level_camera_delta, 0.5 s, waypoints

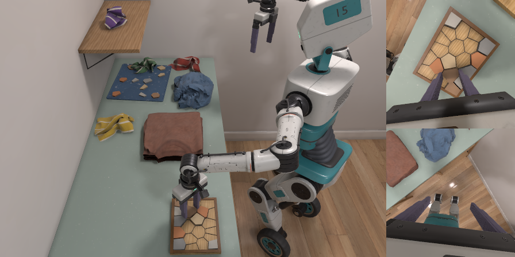R 327 686 1366, 0 100 0, 68 0 74, 128. L -9 1023 673, 0 100 0, -73 0 -68, 51. Base. Camera 1060, 0 67 74, 100 0 0

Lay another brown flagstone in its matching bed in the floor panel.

L500503500500500500510
